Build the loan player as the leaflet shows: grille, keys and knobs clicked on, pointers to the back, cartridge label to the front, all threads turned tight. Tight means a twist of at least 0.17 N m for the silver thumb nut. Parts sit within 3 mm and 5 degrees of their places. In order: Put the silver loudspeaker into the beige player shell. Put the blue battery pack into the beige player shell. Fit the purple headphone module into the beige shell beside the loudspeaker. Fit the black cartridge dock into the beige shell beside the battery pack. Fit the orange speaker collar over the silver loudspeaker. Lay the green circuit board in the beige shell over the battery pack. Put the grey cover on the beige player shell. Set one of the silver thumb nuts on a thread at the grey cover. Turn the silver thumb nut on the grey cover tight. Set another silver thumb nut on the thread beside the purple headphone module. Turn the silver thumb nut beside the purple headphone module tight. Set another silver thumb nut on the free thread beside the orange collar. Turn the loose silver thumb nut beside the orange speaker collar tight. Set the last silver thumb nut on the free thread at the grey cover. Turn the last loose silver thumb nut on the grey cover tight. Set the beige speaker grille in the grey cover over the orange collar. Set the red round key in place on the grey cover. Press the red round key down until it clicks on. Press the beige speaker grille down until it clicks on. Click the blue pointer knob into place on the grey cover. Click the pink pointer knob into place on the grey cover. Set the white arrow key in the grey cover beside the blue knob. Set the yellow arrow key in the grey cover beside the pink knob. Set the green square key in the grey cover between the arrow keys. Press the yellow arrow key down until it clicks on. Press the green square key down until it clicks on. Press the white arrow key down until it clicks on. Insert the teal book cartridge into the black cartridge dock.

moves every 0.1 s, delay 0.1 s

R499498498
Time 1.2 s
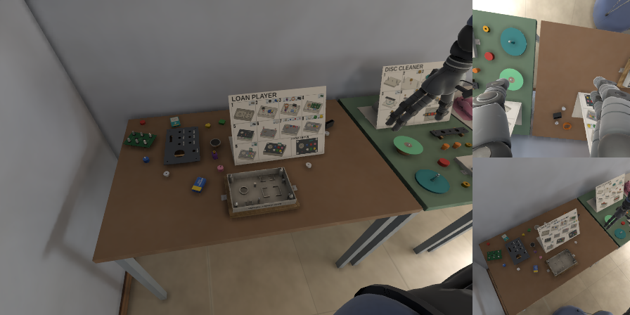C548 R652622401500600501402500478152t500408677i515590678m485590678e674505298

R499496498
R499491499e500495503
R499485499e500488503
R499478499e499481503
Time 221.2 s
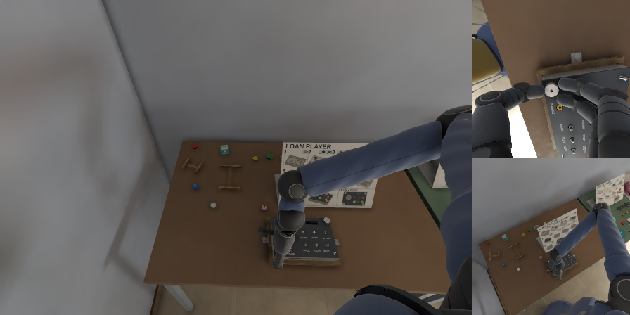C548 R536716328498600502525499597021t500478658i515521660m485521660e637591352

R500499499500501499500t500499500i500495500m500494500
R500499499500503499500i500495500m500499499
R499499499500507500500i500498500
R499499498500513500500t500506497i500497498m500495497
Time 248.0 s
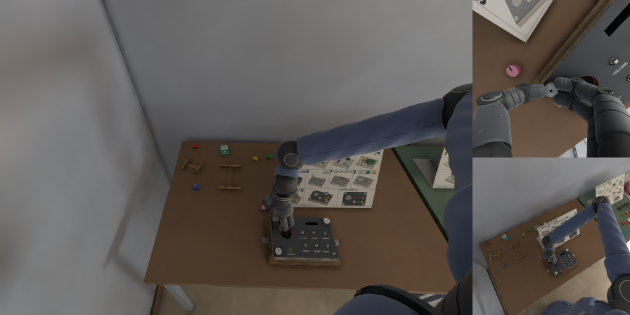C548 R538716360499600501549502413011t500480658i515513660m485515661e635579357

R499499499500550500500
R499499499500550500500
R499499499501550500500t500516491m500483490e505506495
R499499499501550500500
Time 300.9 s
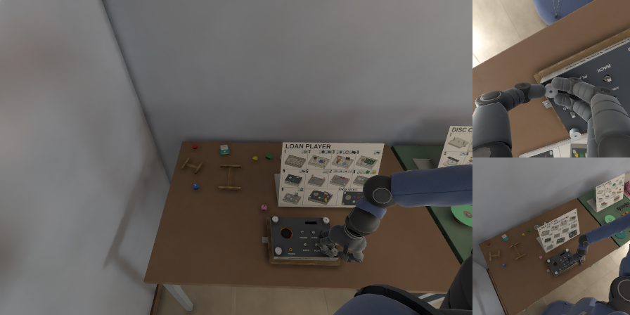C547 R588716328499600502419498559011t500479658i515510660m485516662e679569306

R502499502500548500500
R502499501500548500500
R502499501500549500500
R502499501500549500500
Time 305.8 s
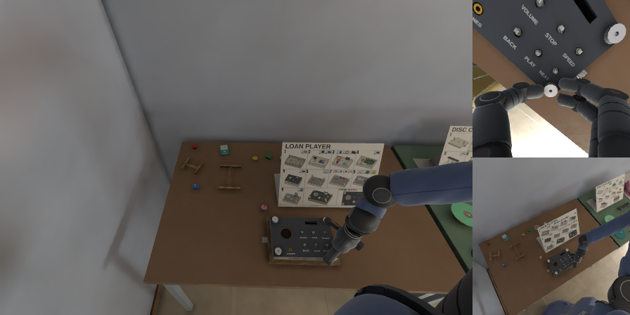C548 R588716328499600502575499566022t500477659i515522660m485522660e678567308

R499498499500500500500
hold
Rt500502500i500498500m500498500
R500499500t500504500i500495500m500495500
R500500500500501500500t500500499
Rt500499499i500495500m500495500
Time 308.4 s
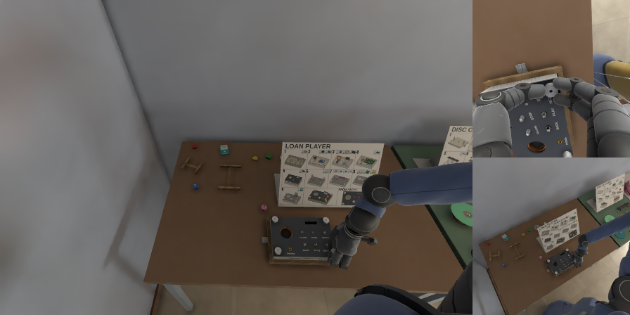C547 R589716328499600501462501407011t500480658i515512661m485515662e679568307

R500500503500549500500
R500499503500549500500e501500497
R500499503500549500500
R500500503501548499500
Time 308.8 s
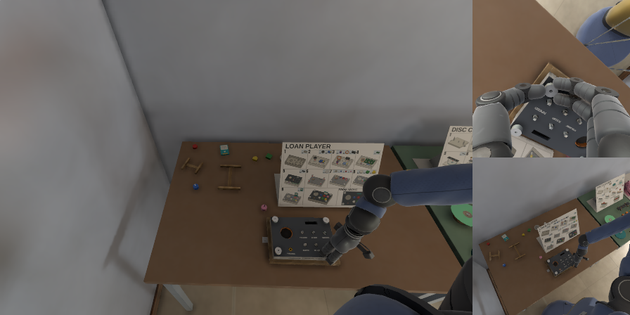C547 R589716328499600501411500455011t500480658i515512661m485515662e679569306

R501499503501549499500e500499499
R501499503500549499500
R501500503500548500500
R501499503500548500500
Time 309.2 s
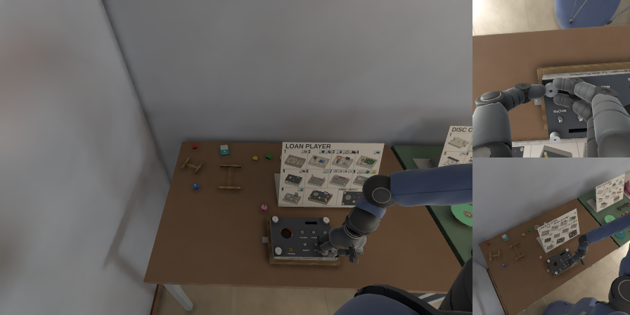C547 R588716328499600501403499524011t500480658i515512661m485515662e679569307

R502499502500549499500
R502499502500549499500e501498499
R502499502500548499500
R502499502500549500500
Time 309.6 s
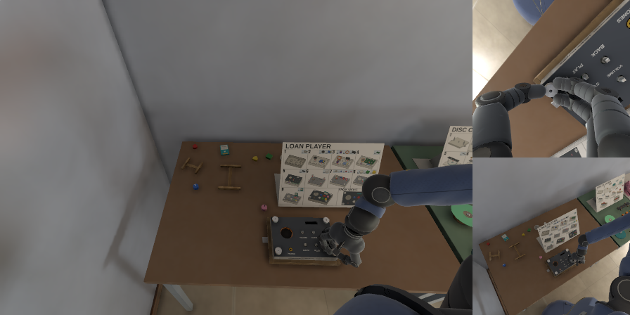C547 R588716328499600501442498582011t500479659i515512661m485515662e679570306

R502499501500549500500
R502499501500549500500
R502499500500548499500e501499499
R502499500500536499500
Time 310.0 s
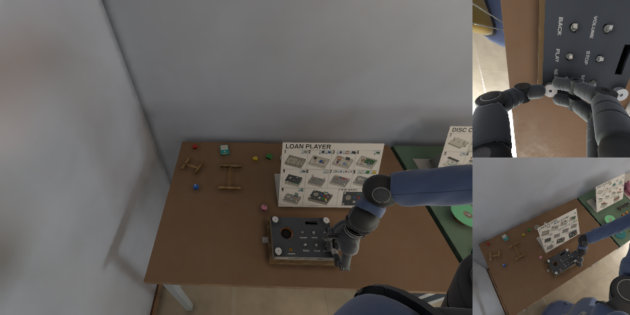C548 R588716328499600502510498599011t500479659i515511661m485514662e680570305

R501499500500517500500
hold
hold
R501499499500496499500t500512494i500489493m500487492
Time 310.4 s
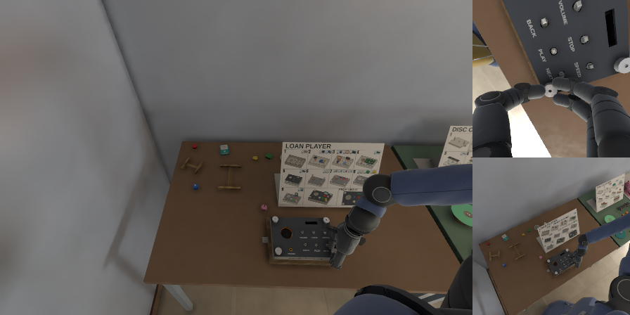C548 R588716328499600502542499591011t500479659i515511661m485514662e680570305

R501498499500490500500t500504498i500497498m500496498
R501498499500475500500t500499500i500501500m500501500
R501498499500460500500t500498500i500502500m500503500
R501499499501452500500t500496500i500504500m500505500e500497498
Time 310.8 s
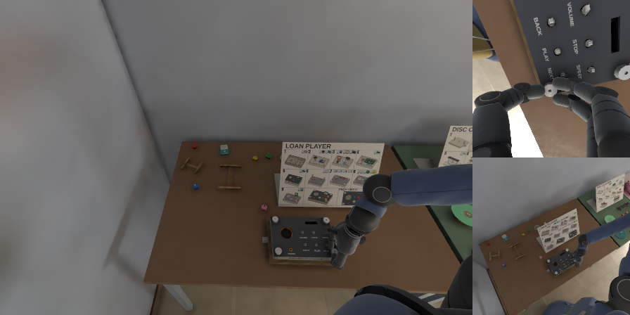C548 R588716328499600502527499596012t500478659i515511661m485513662e680570305

R500499499501451500500t500496500i500505499m500506500
R499499499500451500500t500495500i500510498m500507499
R499499499500451499500t500499500i500509498m500504499
R499498499500452499500t500503500i500505499
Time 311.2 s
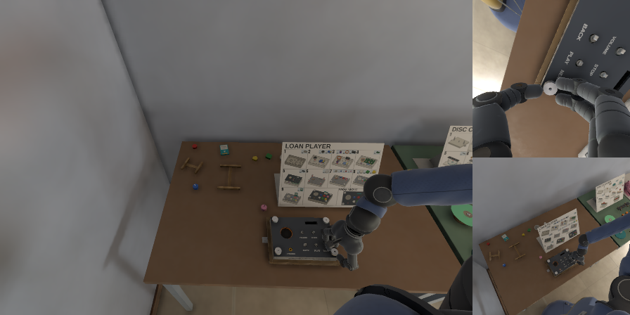C548 R589716328499600502466498594021t500474659i515517661m485519661e679569305

R499498498500452500500t500505500i500501500e500496500
R499499499500452500500i500498501
R499499500501452500500
R499499499501453500500i500499500
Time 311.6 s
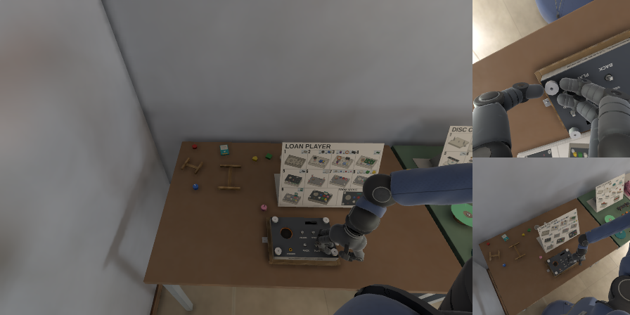C548 R589716328499600502409499541023t500476659i515523660m485521660e679569306

R499499498500453500500
R499499499500452500500
R499499499500452500500e500498500
R499498499501452500500
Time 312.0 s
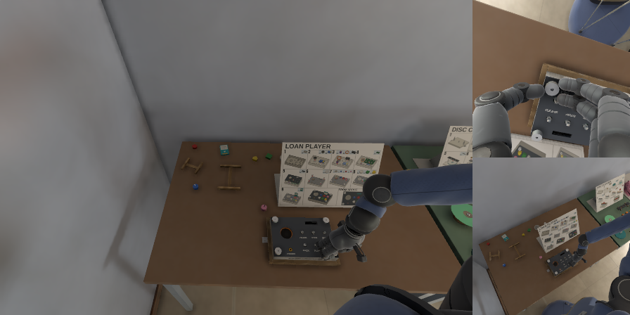C548 R589716328499600502404499473022t500477659i515522660m485521660e679569305

R499498499501452500500
R499499498500452499500e501498501
R499499499500452499500
R499498500501452500500
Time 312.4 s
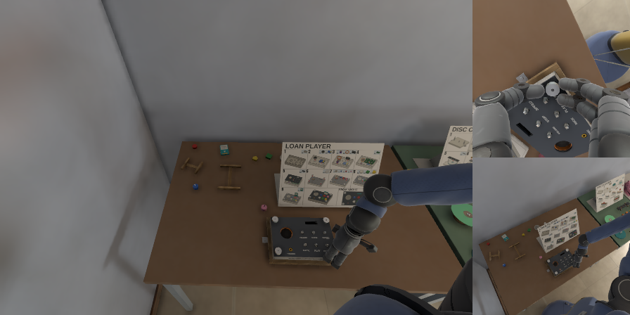C548 R589716328499600502445501417022t500477659i515522660m485521660e679569306

R499499499501453500500
R499499498500453500500e501497500
R499499498500452500500
R499498500501452500500
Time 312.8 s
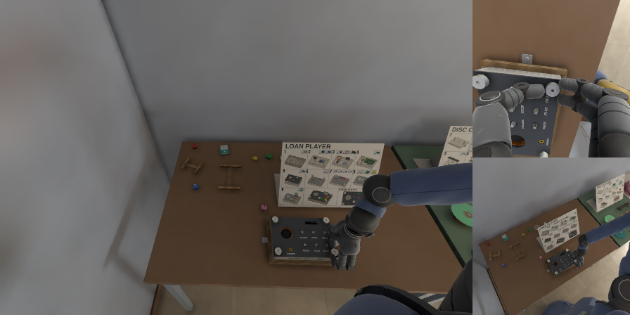C548 R588716328499600502503502400022t500477659i515522660m485521660e679569307

R500498499501452500500
R500498498500452499500e501499499
R499499498500452499500
R498499499500452500500e500497501
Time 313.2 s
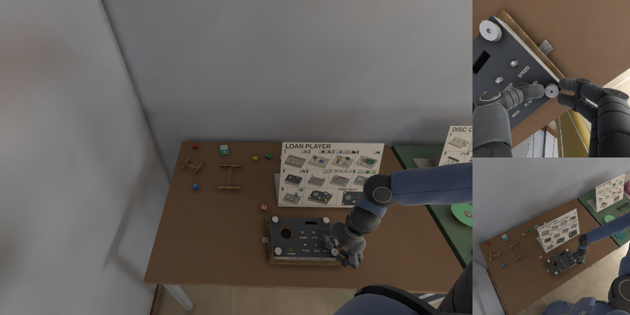C548 R589716328499600502573502432022t500477659i515522660m485521660e679568307

R499499499500452500500
R500498499501452500500
R500499498501452500500
R499499499500452500500
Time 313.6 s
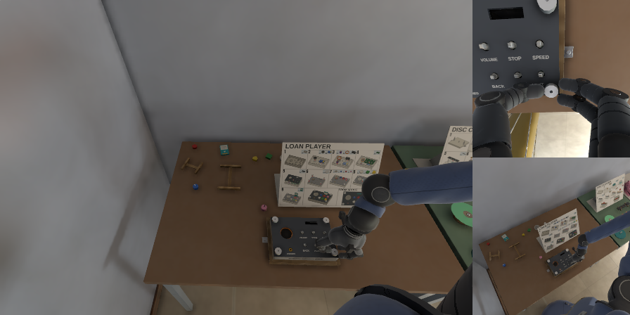C548 R588716328500600502599501487022t500477659i515522660m485521660e678568307

R499499499500453500500e500496501
R499499499500456500500
R499498500500472500500
R500498499500489500500
